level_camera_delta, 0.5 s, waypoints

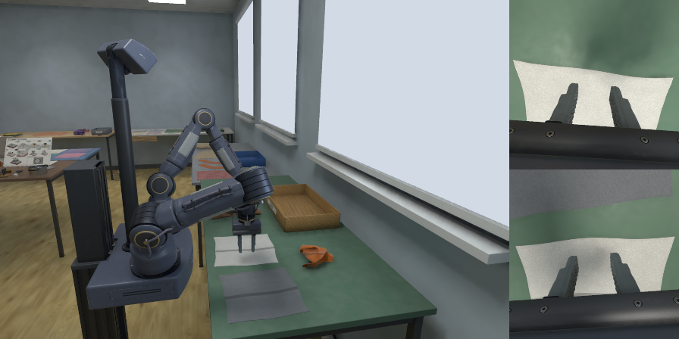R -33 619 1124, 0 100 0, -99 0 -15, 40. L -68 619 1362, 0 100 -1, 99 0 15, 40. Base. Camera 688, 0 25 97, 100 0 0

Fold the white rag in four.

R501555501501501499500 L501555497500502500500 B500500500
